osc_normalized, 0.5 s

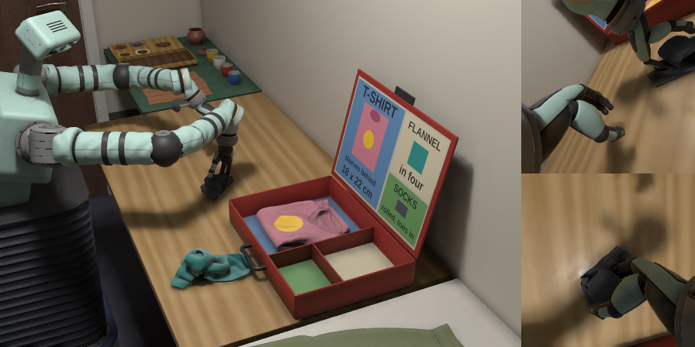R 566 -243 823, -61 -44 -66, 53 39 -76, 46, tips 13 10 104, 18 68 106, 3 69 105. L 627 -66 871, 0 0 -100, -85 53 0, 35, tips 13 -16 105, 18 -63 105, 4 -63 105. Base. Camera 43 -1921 1882, 32 80 -51, 92 -38 -2

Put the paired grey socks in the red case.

[0.090, 0.065, 0.026, 0.102, -0.142, 0.021, -0.14, 0.000, 0.000, 0.000, 0.000, 0.000, 0.000, 0.000, 0.000, 0.000, 0.001, 0.002, 0.000, 0.000, 0.000, 0.000, 0.14, 0.000, 0.000, 0.000, 0.000, 0.000, 0.000, 0.000, 0.000, 0.000, 0.000, 0.000, 0.000]
